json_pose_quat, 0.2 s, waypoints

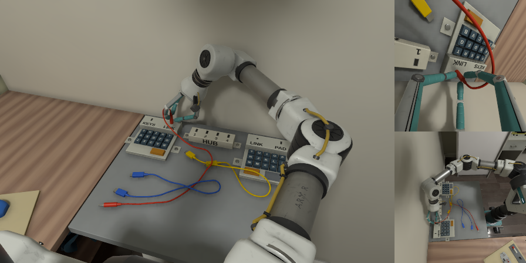R 682 106 67, 9 53 -85, 14 83 53, 18, tips 0 -16 199, 13 8 199, -13 8 199. Base. Camera -20 -202 673, 71 22 -67, 28 -96 -2
{"arm": {"position": [0.682, 0.106, 0.067], "rotation": [0.025, 0.079, 0.957, 0.277], "gripper": 0.018, "thumb": [0.000, -0.016, 0.199], "index": [0.013, 0.008, 0.199], "middle": [-0.013, 0.008, 0.199]}, "base": [0.000, 0.000, 0.000]}

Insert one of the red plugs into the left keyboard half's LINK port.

{"arm": {"position": [0.680, 0.108, 0.073], "rotation": [0.025, 0.079, 0.958, 0.276], "gripper": 0.027, "thumb": [0.000, -0.017, 0.199], "index": [0.018, 0.011, 0.201], "middle": [-0.018, 0.011, 0.201]}}
